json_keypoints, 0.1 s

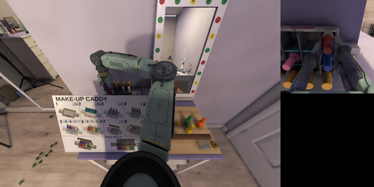R 736 220 93, 1 -2 -100, 0 100 -2, 23. Base. Camera 238 1 554, 72 0 -70, 1 -100 0
{"arm": {"points": [735.7, 222.9, 212.9, 736.4, 199.0, 93.3, 736.3, 241.7, 92.4]}, "base": [0.0, 0.0, 0.000]}

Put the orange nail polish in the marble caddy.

{"arm": {"points": [735.7, 223.0, 212.9, 736.4, 197.2, 93.4, 736.3, 243.5, 92.4]}, "base": [-0.1, 0.1, 0.000]}
